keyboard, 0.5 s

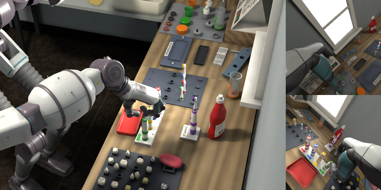R -14 1143 1116, -2 100 3, 100 2 4, 14, tips 24 34 133, 26 83 135, 9 54 93. L 239 951 1744, 0 100 0, -83 0 55, 119, tips 21 13 152, 30 -130 154, 6 -130 154. Camera 1269, -1 68 73, 100 2 0

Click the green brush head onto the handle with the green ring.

R> d49 r21 w75 k1 e16 x1
